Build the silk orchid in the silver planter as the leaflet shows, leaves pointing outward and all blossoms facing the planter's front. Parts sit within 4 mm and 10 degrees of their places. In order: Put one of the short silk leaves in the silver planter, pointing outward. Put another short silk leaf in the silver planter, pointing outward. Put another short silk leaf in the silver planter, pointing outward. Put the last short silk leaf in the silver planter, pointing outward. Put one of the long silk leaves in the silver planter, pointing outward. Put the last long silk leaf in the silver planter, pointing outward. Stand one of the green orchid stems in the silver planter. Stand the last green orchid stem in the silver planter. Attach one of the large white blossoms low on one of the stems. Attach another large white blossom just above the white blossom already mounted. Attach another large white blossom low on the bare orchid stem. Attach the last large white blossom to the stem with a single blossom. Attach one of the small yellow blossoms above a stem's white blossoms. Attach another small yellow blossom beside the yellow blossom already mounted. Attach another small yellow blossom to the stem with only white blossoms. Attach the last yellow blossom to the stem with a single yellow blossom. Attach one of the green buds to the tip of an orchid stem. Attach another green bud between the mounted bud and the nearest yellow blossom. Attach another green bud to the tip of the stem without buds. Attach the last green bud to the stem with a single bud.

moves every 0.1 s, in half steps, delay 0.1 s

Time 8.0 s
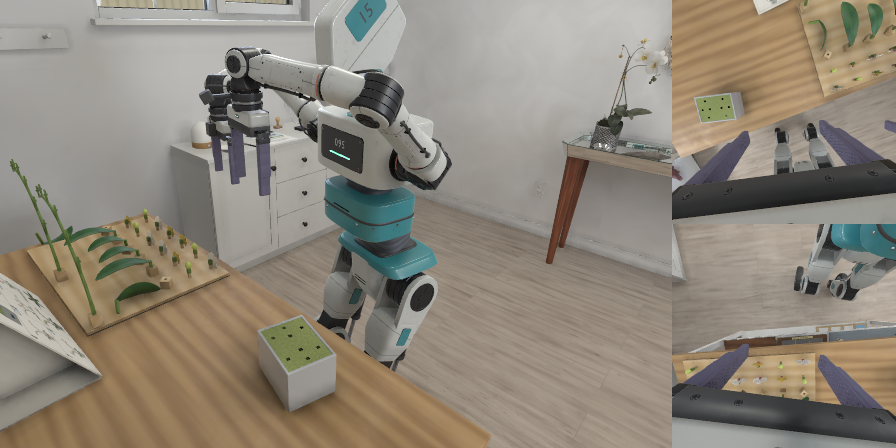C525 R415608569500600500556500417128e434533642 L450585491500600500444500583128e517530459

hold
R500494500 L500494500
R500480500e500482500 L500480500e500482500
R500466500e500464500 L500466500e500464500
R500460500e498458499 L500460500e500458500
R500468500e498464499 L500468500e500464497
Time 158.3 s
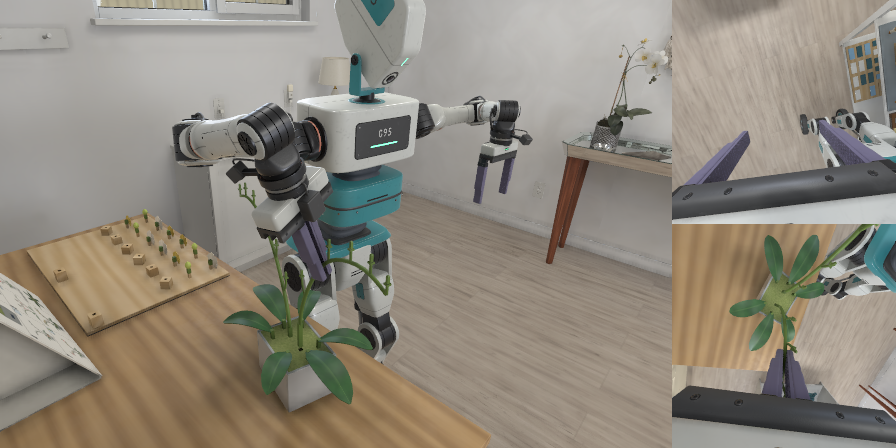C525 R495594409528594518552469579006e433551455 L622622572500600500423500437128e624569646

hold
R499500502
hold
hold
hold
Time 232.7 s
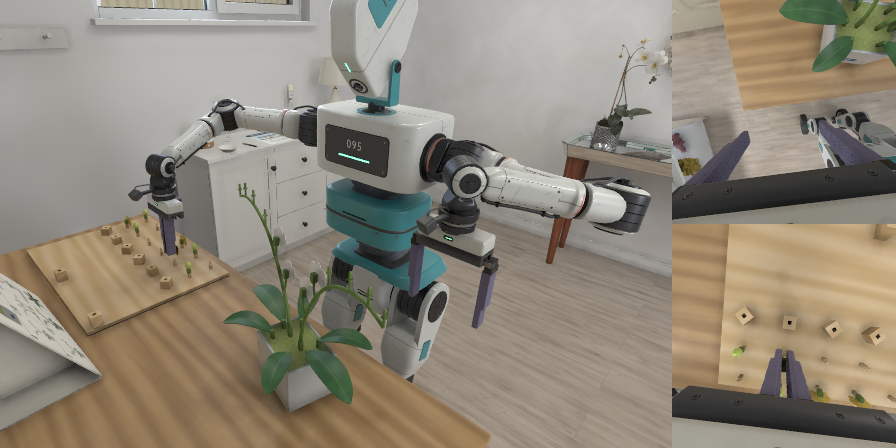C525 R377653534496600496428500570009e412567602 L553622425500600500427500568128e626570433

R531408446
R539406429501504498500
R547412420501504498500
R552420416501504498500
R556424412501506498500
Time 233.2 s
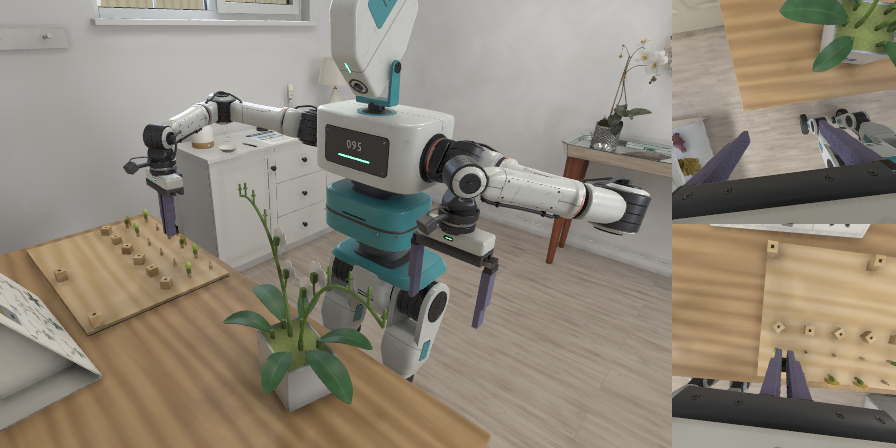C525 R388629516497600497431500572009e408559590 L553622425500600500427500568128e626570433

R558428411e490456424
R561430411498504499500e495454421
R564434410498506499500e501458420
R567436410500506497500e507458415
R570436412500504497500
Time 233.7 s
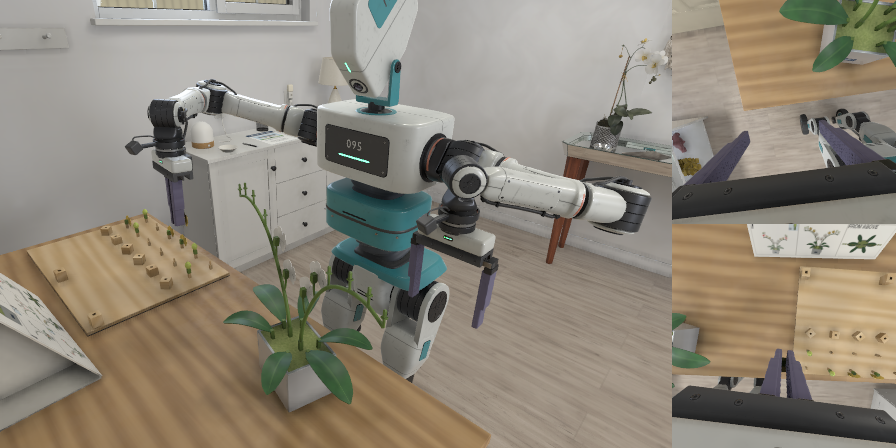C525 R405610491498600497435501576009e408547568 L553622425500600500427500568128e626570433

R573438415498504499500
R578438419498504499500
R581440421498506499500
R587442426500506500500
R594444431500506500500
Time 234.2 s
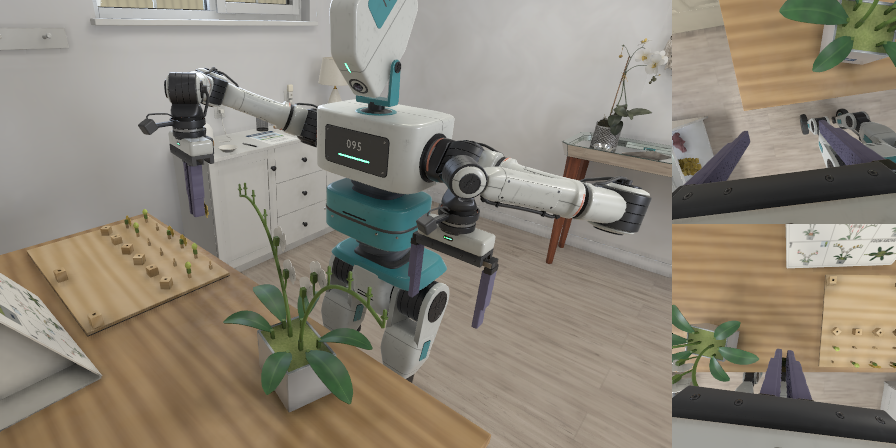C525 R427593469499600498439501579009e416537544 L553622425500600500427500568128e626570433

R599448440498506499500
R605452449500506497500e556462440
R606460463500506497500
R603470478498508499500
R586486493498506499500
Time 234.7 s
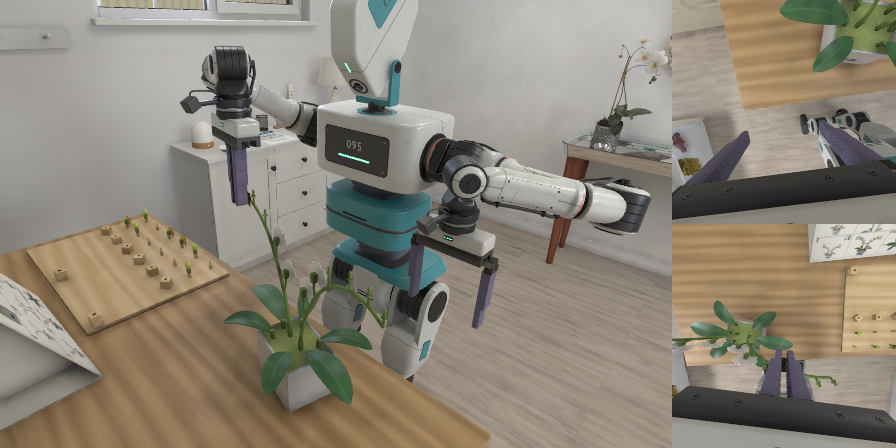C525 R456581458499600497444502583009e431528529 L553622425500600500427500568128e626570433

R566500503500504497500
R538508504
R514510501
R503508500
R500504500500502500500
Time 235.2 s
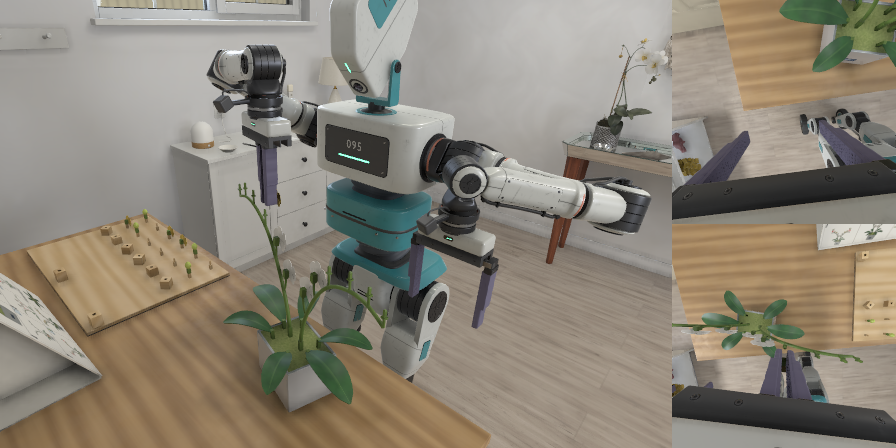C525 R466582458501600497446503584009e433527527 L553622425500600500427500568128e626570433

hold
R499500502500500500500
hold
R500500500
hold
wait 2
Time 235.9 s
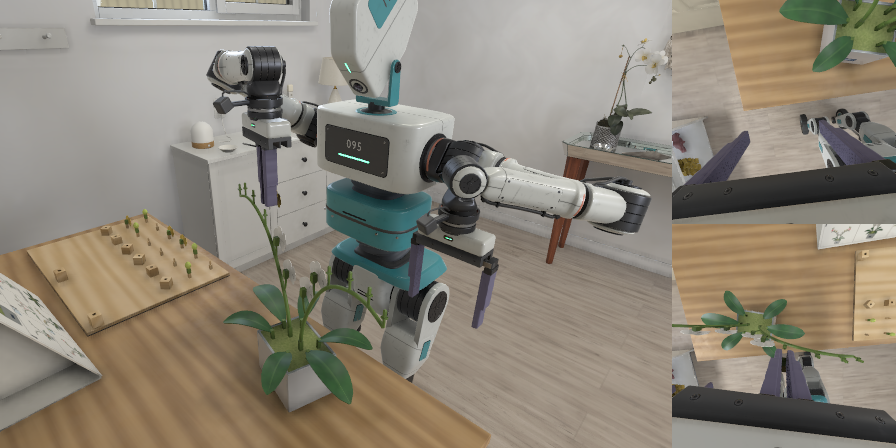C525 R465583458501600497446503584009e433527527 L553622425500600500427500568128e626570433

hold
R497500498
R492500494
R489502494
R489502494
R489502494
R492502494
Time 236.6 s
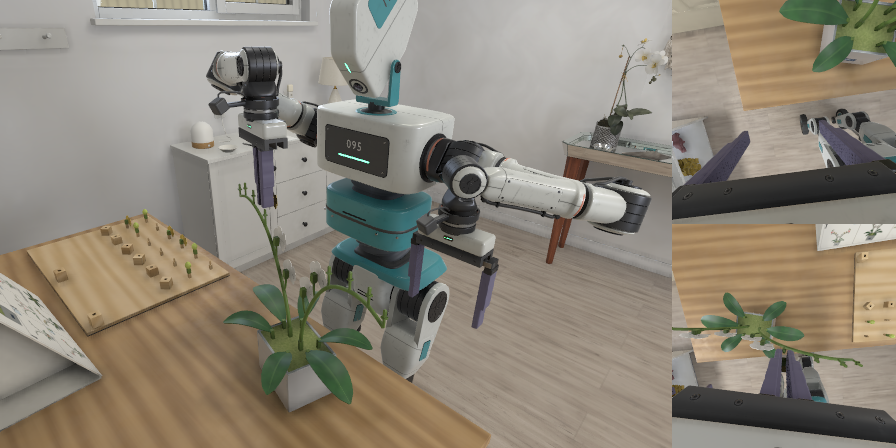C525 R463583457501600497446503584009e433527526 L553622425500600500427500568128e626570433

R492504494
R494506495
R495508496
R498510499
R500510500
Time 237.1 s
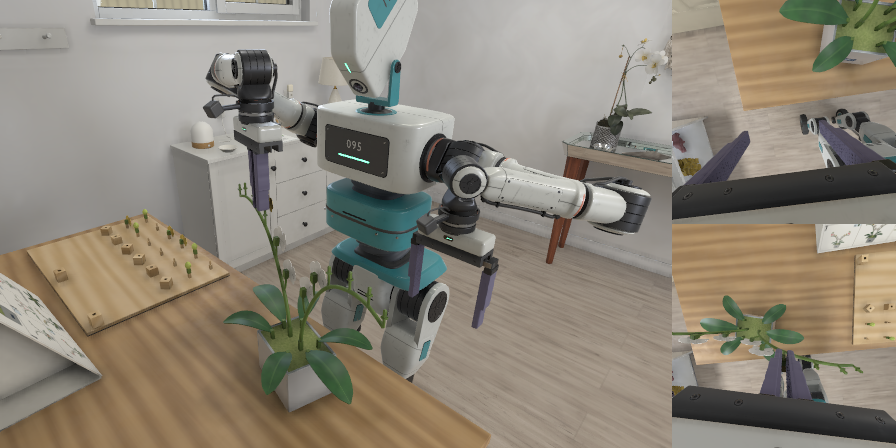C525 R462584455501600497446502584009e433529526 L553622425500600500427500568128e626570433

R500508500
R500508500
R500510500
R500510500
hold
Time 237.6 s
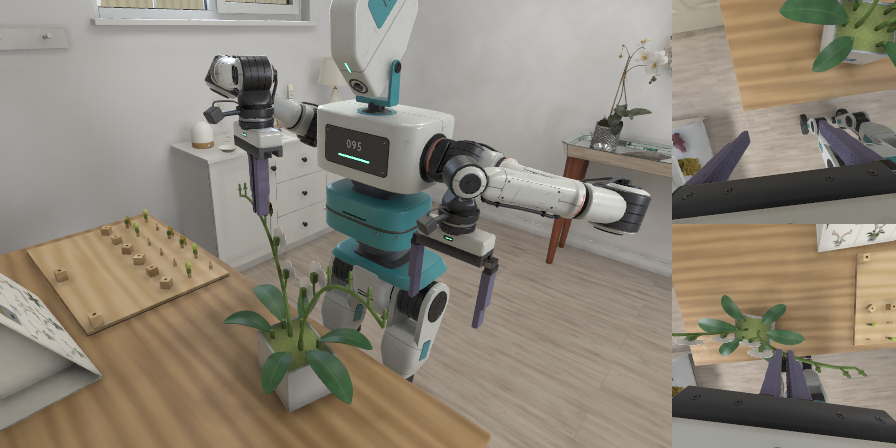C525 R462587455500600497446502584009e432530526 L553622425500600500427500568128e626570433

hold
hold
R500500500500500500510
R500500500500500500507
hold
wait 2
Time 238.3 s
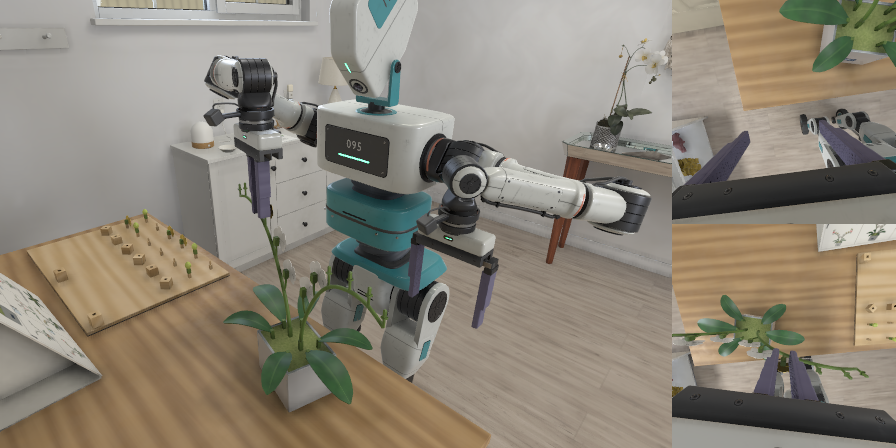C525 R462587455501600497446502584018e432530526 L553622425500600500427500568128e626570433

hold
R497490498
R492470497
R490456497
R483452499
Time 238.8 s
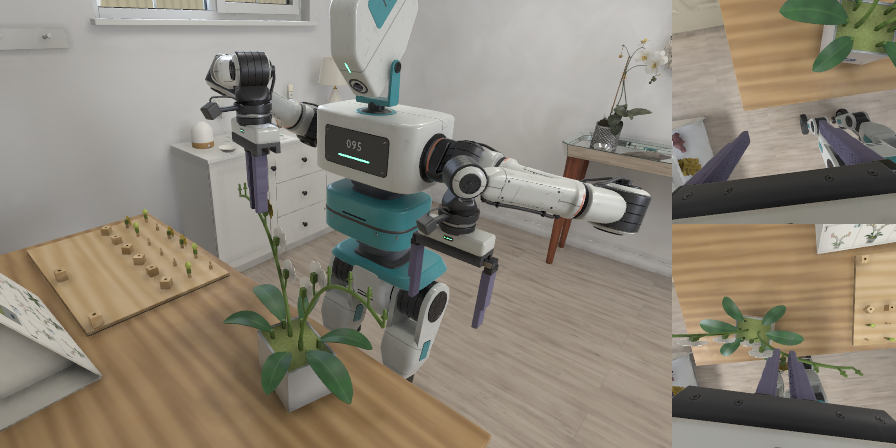C525 R460582455501600497446503584016e433528526 L553622425500600500427500568128e626570433

R465468513500496500500
R443500534500492500500
R423530554500488503512
R413548567500486503500
R411558573502488501500
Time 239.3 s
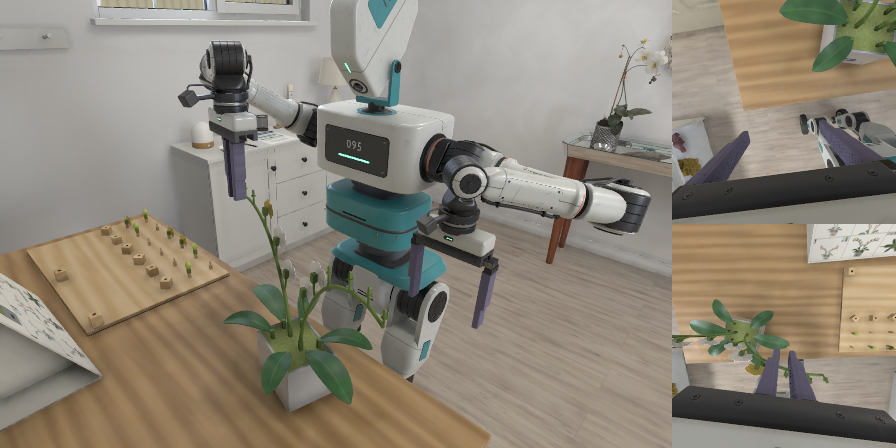C525 R444584465500600497439502579016e423531538 L553622425500600500427500568128e626570433

R411564576502488501500
R415568578500488503500e452540592
R416568579499490502500e461540594
R416568579502490501500
R417568578502490501500
